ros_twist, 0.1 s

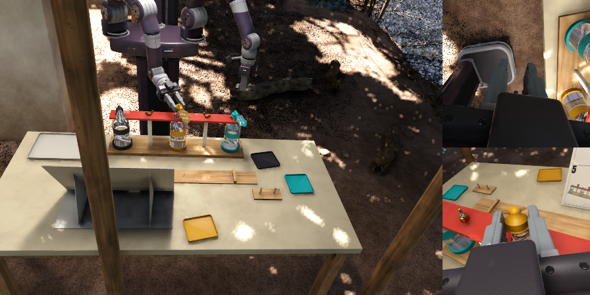R 498 128 232, 84 48 -26, 50 -87 0, 31. L 324 434 249, 1 0 -100, 94 -35 1, 24. Base. Camera 1816 131 1071, -77 12 -62, 7 99 10

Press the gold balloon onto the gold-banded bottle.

right_twist: {linear: {x: 0.000, y: 0.000, z: 0.000}, angular: {x: 0.00, y: 0.00, z: 0.00}}
right_gripper: {position: 0.000}
left_twist: {linear: {x: 0.000, y: 0.000, z: 0.000}, angular: {x: 0.00, y: 0.00, z: 0.00}}
left_gripper: {position: 0.024}
cmd_vel: {linear: {x: 0.000, y: 0.000}, angular: {z: 0.00}}
